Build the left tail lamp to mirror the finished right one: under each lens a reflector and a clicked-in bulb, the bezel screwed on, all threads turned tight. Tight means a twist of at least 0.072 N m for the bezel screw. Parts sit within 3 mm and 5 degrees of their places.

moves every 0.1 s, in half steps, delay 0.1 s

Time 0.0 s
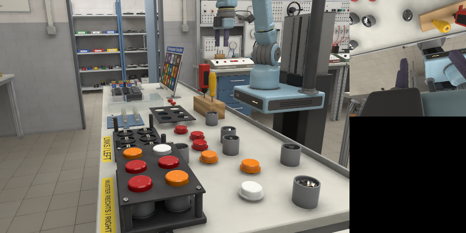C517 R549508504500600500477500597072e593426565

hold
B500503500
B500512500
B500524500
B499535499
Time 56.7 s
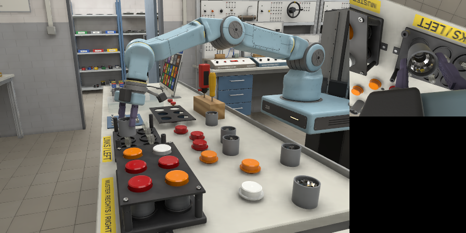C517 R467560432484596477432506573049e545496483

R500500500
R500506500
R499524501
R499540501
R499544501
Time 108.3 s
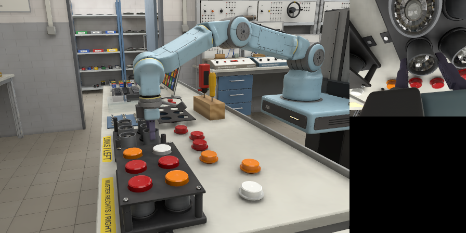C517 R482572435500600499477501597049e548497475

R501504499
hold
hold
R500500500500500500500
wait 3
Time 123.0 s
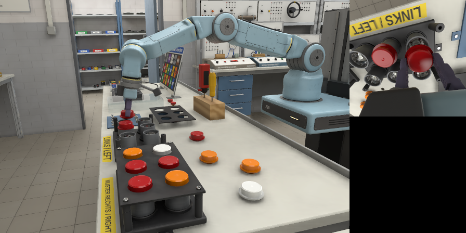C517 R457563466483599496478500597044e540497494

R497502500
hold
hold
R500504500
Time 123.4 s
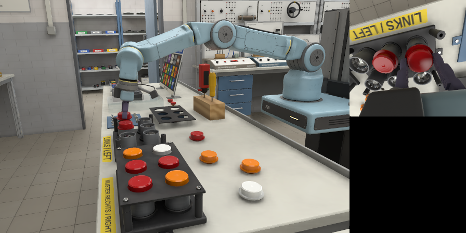C517 R456564466483598496478500597044e540498494

R499508499
R499510499
R501508499
R501508499
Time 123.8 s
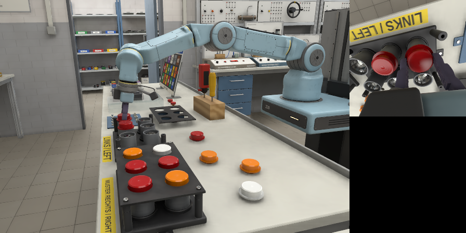C517 R456565466483598496478500597044e540499494

R500508500
R500506500
hold
R500502500
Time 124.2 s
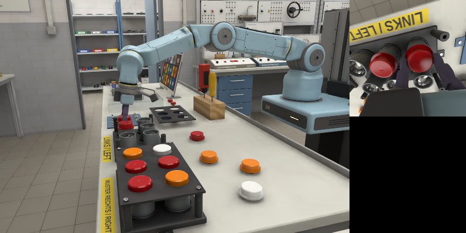C517 R456566466483598496478500597044e540499494

hold
R500502500500500500512
hold
hold
hold
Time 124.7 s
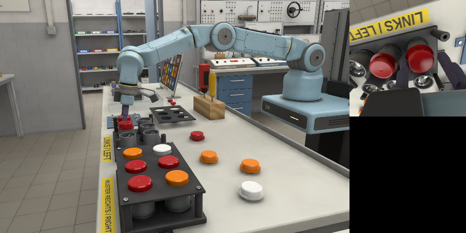C517 R456567466483598496478500597056e540500494

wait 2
R500498497
R501496496
R501484496
R504470496
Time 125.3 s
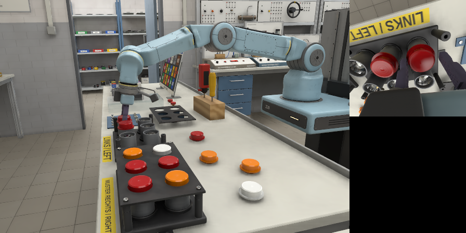C517 R456565465483598496478500598056e540499494

R524458482
R550456465
R571472449
R581494442500500503500
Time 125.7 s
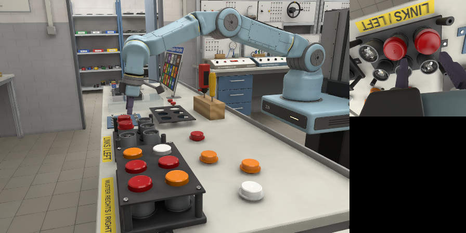C517 R463558460483598496478500597056e544488492

R591508433
R597514427499500504500
R604520423499500504500
R608522421499500504500
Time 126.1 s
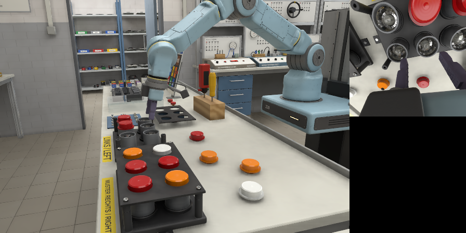C517 R487561443480598495478500597056e557470482

R605522421
R604524423500500503500
R606524420500500503500
R608522421500500503500
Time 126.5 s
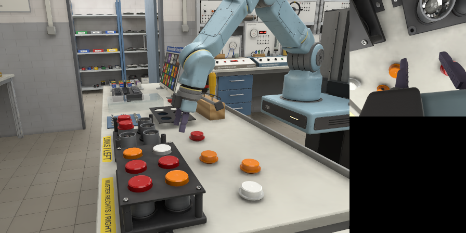C517 R510566426477597495478500597056e570465468

R608524421500500503500
R605524421499498504500
R604524423
R604524423500500503500
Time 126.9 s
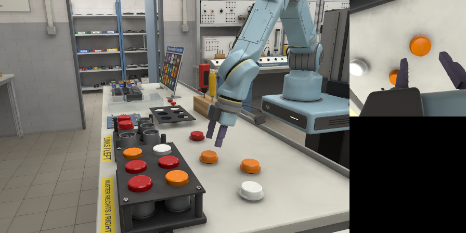C517 R533571409475597494477500597056e586465455

R592522431500500503500
R572516448
R541508470499500501500
R517504486
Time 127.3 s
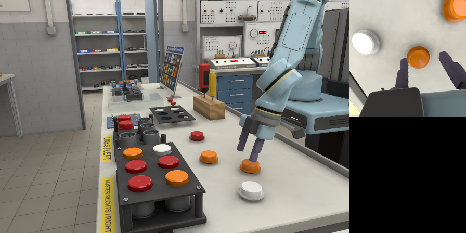C517 R548574399473596494477499597056e596467447

R504502496
R500500500
hold
R503504503
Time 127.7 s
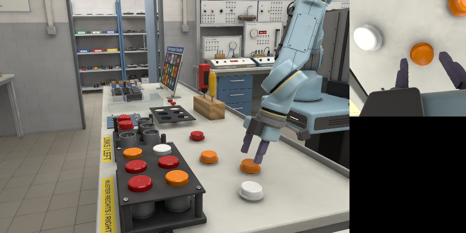C517 R549575398473596494477500597056e598467445

R508510509
R510518510
R504524504
R501524501
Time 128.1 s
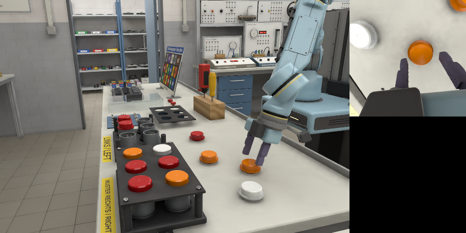C517 R551577399473596494477500597056e599468445

R500516500
R500508500
hold
hold
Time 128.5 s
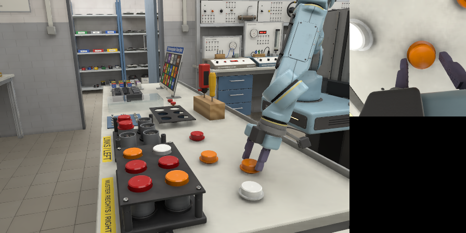C517 R551581399473596494477500597056e598470444

hold
R499500501500500500482
R500500503
hold
hold
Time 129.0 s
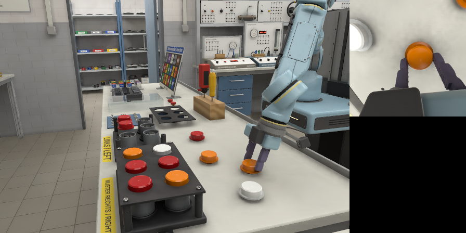C517 R551581399473596494477500597044e598470444

hold
R500500500500500500492
hold
hold
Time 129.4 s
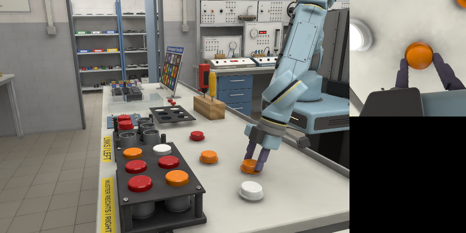C517 R551581399473596494477500597044e598470444

R500496500
R496488501
R477464508
R450442518
R421440531500494500500
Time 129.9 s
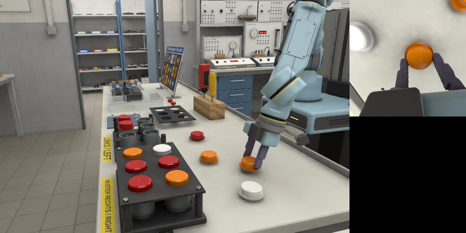C517 R547575401473596494477500597044e596466448

R399454541500488500500
R385466543501488499500
R382474546501488499500
R384478545500488500500
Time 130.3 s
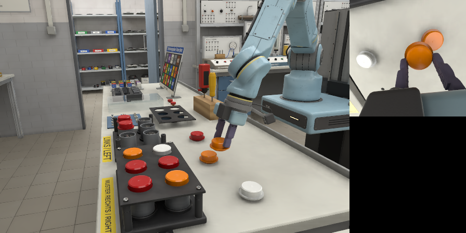C517 R528566408474596493471499596044e584464456

R384478545499490501500
R382478546500490500500
R384480545500490500500
R382480546500488500500
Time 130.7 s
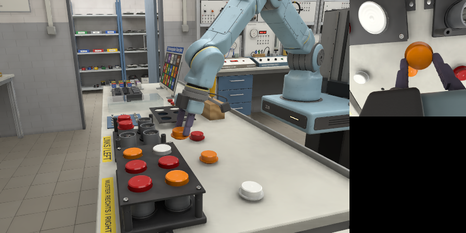C517 R500561419475596490462499592044e564471470

R385482543500488500500
R392492542499490501500
R404502536499492501500
R423514528500494500500
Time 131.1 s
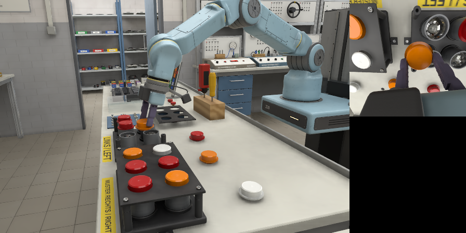C517 R478558427476596488455500589044e554482476

R448530518500496500500
R473532510
R490514504
hold
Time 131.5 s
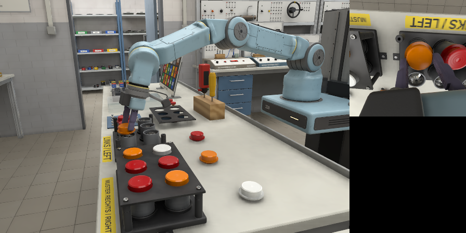C517 R466563432476596487452500588044e547498478

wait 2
R500500500
hold
R504504501
R508508503
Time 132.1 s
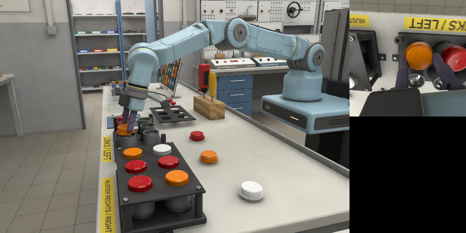C517 R466563431476596487452500588044e547497478

R508508503
R504508501
R500508500
R500510500
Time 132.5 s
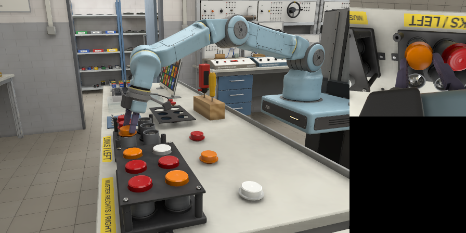C517 R467565432476596487452500588044e547496479

hold
R500502500
hold
hold
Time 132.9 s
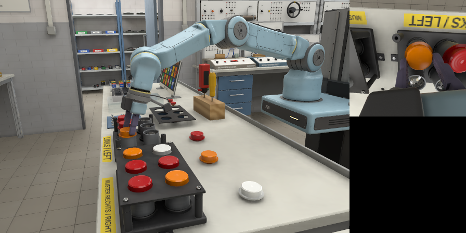C517 R467566432476596487452500588044e547496479

R500502500500500500512
hold
hold
R500500500
hold
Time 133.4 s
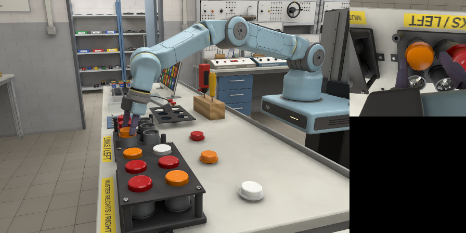C517 R467566432476596487452500588056e547496479

hold
R501500499
R501496496
R500482497
R504468499
R520456494
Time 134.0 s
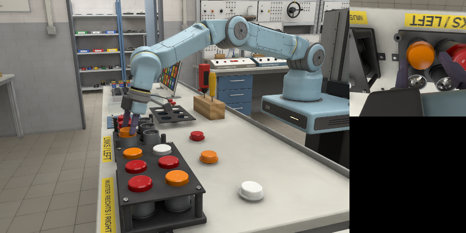C517 R467564431476596487452500588056e548494479

R541458485501502499500
R572482476503510492500
R596512469504516482500
R608532467504516482500e534460475
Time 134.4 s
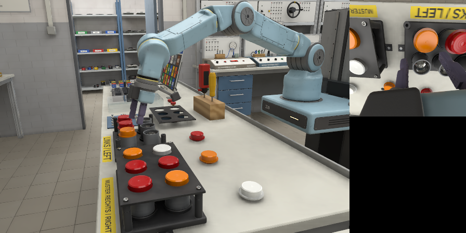C517 R479558428479597489457501590056e554482475

R609540465506516483500e534470472
R609542465507516484500
R609544465506514486500
R608542467506514486500
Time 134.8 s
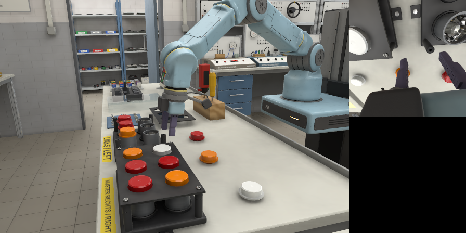C517 R503567420490599495468501595056e562476468

R603540468506514486500
R582532472506510489500
R555522482504506493500
R527510490501504496500
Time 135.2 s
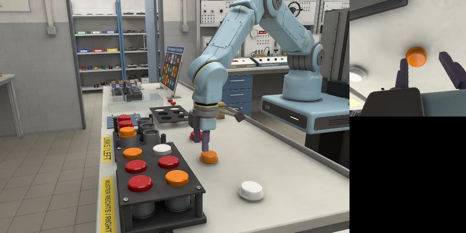C517 R522574414499600500476500597056e568475462

R508504497
hold
hold
R499506504
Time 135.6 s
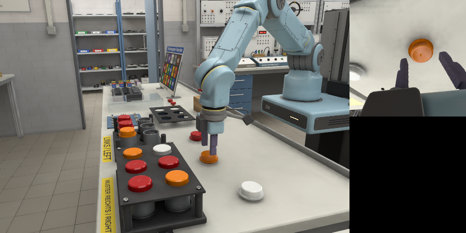C517 R525575413500600500477500597056e568475461

R500514506
R500524506
R500528503
R500520500
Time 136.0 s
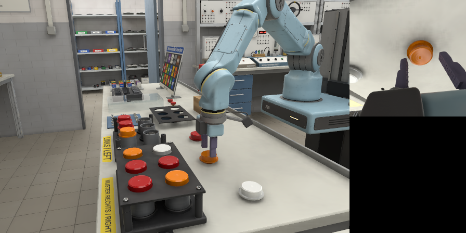C517 R525578414500600500477500597056e568477461

R500510500
hold
hold
hold
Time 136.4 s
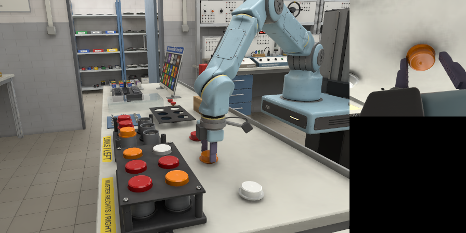C517 R524581414500600500477500597056e567478461

R500500500500500500482
R499500501
hold
hold
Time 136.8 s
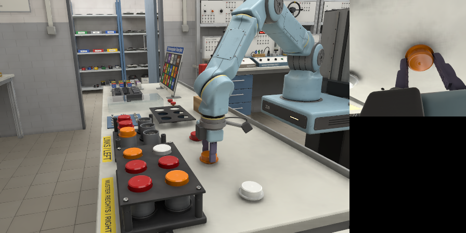C517 R524581415500600500477500597045e567478461

hold
R500500500500500500492
hold
hold
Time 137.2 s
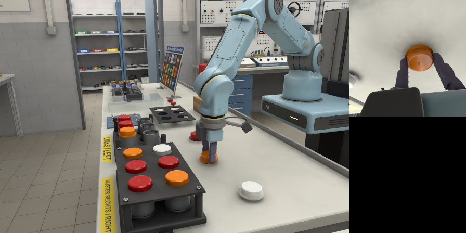C517 R524581415500600500477500597044e567478461

R500496500
R499488501
R490460513
R476434527
R453430552
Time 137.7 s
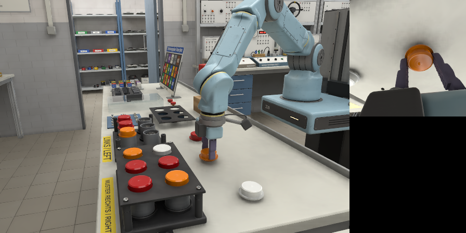C517 R523575416500600500477500597044e567473464

R433446575
R422466589
R419480592
R418486590
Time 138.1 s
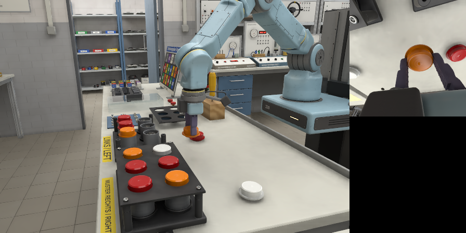C517 R508565432500600500477500597044e561470476

R416488592
R418488593
R419490592
R418492593
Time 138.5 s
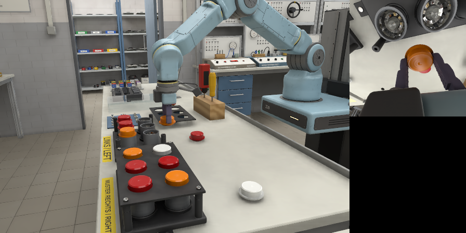C517 R490562452500600500477500597044e552474488

R422498586
R440506565
R463514542
R482512521
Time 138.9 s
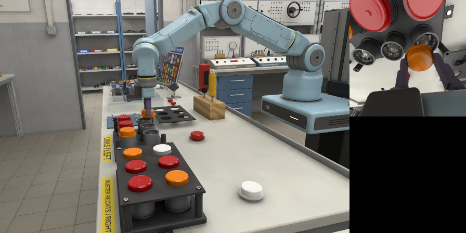C517 R476562467500600500477500597044e546480495

hold
hold
hold
R500504500
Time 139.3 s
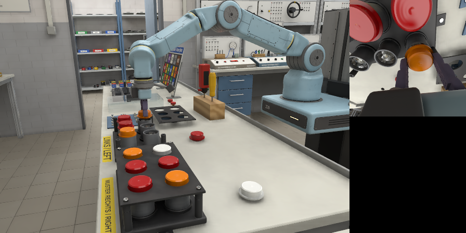C517 R474563470500600500477500597044e545482496

R499508499
R499510499501498499500
R500510500
R500510500500500500500
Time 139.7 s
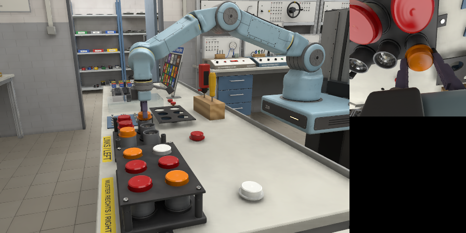C517 R474565470500600500476500597044e544484496

R500508500
R500506500
hold
hold
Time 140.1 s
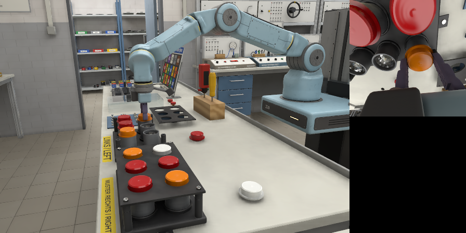C517 R474566470500600500477500597044e544484496

R500500500500500500511
hold
hold
hold
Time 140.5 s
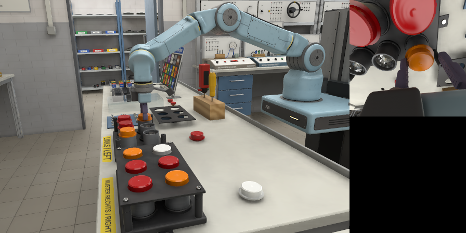C517 R474566470500600500477500597055e544484496

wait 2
R501500499
R501498496
R500486497
R503472497
R520458494
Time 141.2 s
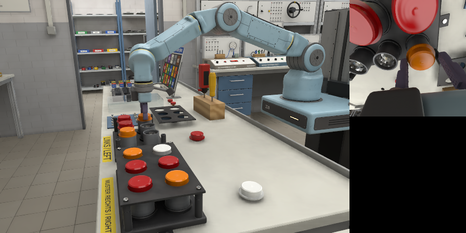C517 R474565469500600500477500597055e544484496

R541458487
R569486479
R593518472
R608540469
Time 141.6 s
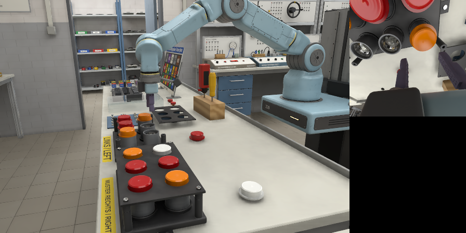C517 R482559467500600500477500597055e550472495

R610546467
R609548468
R606546468
R585536475
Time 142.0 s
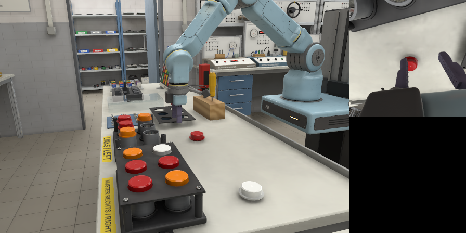C517 R506568460500600500477500597055e558463490

R562528483
R531514492
hold
hold
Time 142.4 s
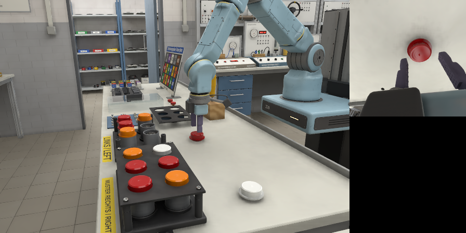C517 R520575456500600500477500597055e563460485

hold
R500508503
R500516506
R500524506
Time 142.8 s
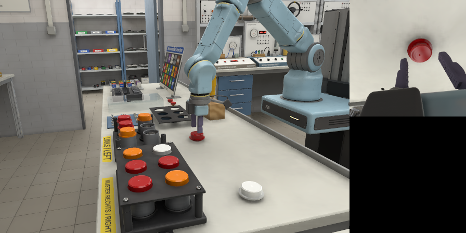C517 R520576457500600500477500597055e562461485

R500530503
R500524500
R500512500
R500504500
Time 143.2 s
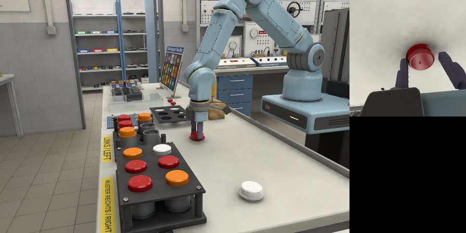C517 R520581457500600500477500597055e560464484

hold
hold
hold
R500500500500500500483
hold
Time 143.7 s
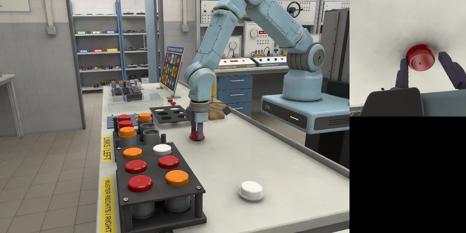C517 R520581457500600500477500597055e560465484

hold
hold
hold
R500500500500500500492
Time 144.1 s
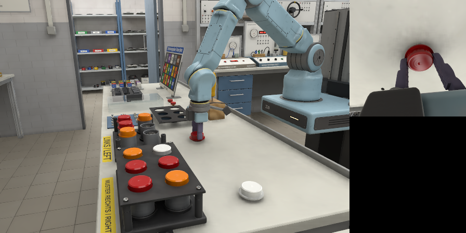C517 R520581457500600500477500597044e560465484

hold
hold
R500496500
R499488501
